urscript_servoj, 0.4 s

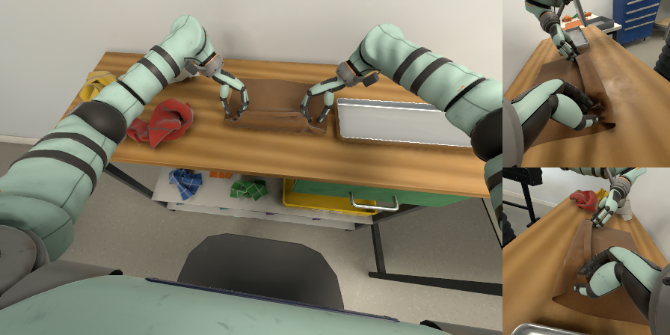R joints 78 41 -67 61 148 -92 -11, 532 -105 869, -49 2 -87, 22 97 -11, 18, tips 13 23 105, 17 54 105, 4 55 106. L joints 65 36 -39 64 134 -110 2, 527 122 870, -49 -3 -87, -23 97 10, 16, tips 13 -25 104, 18 -53 105, 4 -54 105. Torso joints 212. Base. Head 8 55. Camera 147 10 1313, 42 8 -90, 14 -99 -2
servoj([1.3563, 0.7155, -1.1685, 1.0654, 2.5859, -1.5995, -0.1952]) # right
rq_move(197) # right
set_thumb([0.013, 0.023, 0.105]) # right
set_index([0.017, 0.054, 0.105]) # right
set_middle([0.004, 0.055, 0.106]) # right
servoj([1.1346, 0.6221, -0.6757, 1.1110, 2.3363, -1.9204, 0.0351]) # left
rq_move(205) # left
set_thumb([0.013, -0.025, 0.104]) # left
set_index([0.018, -0.053, 0.105]) # left
set_middle([0.004, -0.054, 0.105]) # left
set_torso([0.212])
set_base([0.000, 0.000, 0.0000])
set_head([0.1384, 0.9596])

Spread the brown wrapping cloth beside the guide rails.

servoj([1.3627, 0.7049, -1.1683, 1.0455, 2.5906, -1.6086, -0.1967]) # right
rq_move(181) # right
set_thumb([0.013, 0.022, 0.105]) # right
set_index([0.017, 0.061, 0.105]) # right
set_middle([0.004, 0.057, 0.106]) # right
servoj([1.1428, 0.6184, -0.6762, 1.0960, 2.3403, -1.9256, 0.0316]) # left
rq_move(187) # left
set_thumb([0.013, -0.022, 0.104]) # left
set_index([0.018, -0.057, 0.105]) # left
set_middle([0.004, -0.057, 0.105]) # left
set_base([0.000, 0.000, 0.0002])
set_head([0.1413, 0.9597])
